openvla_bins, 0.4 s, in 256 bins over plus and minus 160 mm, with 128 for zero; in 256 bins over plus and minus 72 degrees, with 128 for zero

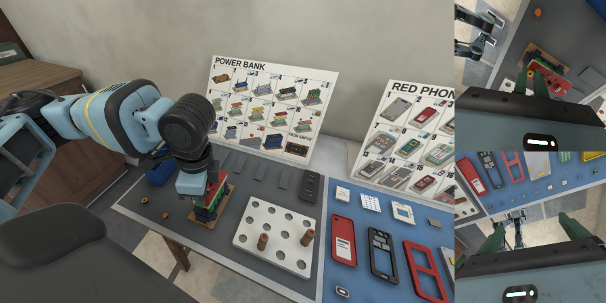R 389 185 149, 0 73 68, 88 32 -34, 110. L -61 106 428, 0 73 69, 8 -68 73, 14. Base. Head 28 43. Camera 465, 0 -73 -68

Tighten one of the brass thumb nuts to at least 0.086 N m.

128 128 128 128 128 128 255 128 128 128 128 128 128 67 128 128 128 128 128
